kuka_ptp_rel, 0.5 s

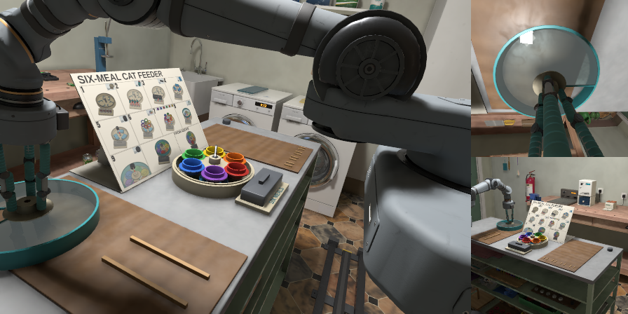R joints -15 6 72 49 -16 62 123, 736 128 66, 9 3 -99, -74 67 -5, 37. Torso joints 880. Base. Camera 208 408 409, 33 -86 -39, -90 -41 13

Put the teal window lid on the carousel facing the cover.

PTP_REL {A1 0.18, A2 -0.21, A3 -7.54, A4 2.01, A5 -2.14, A6 6.63, A7 -2.00}
GRIP(27.6)
